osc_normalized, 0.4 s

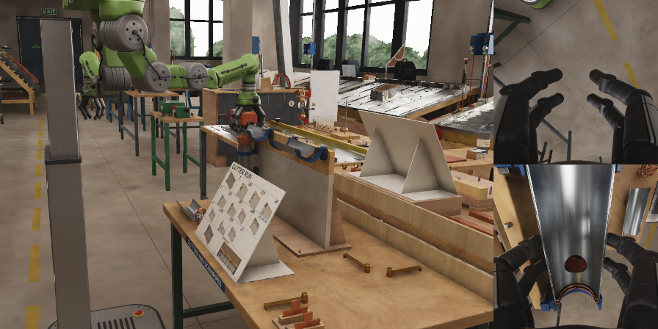R 605 45 354, 0 0 -100, -100 0 0, 73, tips 18 -47 146, 18 43 147, -18 43 147, -18 -45 147. L 32 591 352, 0 0 -100, -82 57 0, 33, tips 19 24 146, 18 -25 147, -18 -24 147, -18 24 147. Base. Camera -137 -1767 647, 37 90 -22, 93 -37 2

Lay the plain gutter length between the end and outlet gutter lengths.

[-0.047, 0.006, 0.267, 0.007, 0.029, -0.001, -0.50, 0.000, -0.042, 0.000, 0.000, 0.064, 0.001, 0.000, 0.064, 0.000, 0.000, -0.051, 0.000, 0.000, 0.000, 0.000, 0.000, 0.000, 0.000, 0.47, 0.000, 0.000, 0.000, 0.000, 0.000, 0.000, 0.000, 0.000, 0.000, 0.000, 0.000, 0.000, 0.000, 0.000, 0.000]
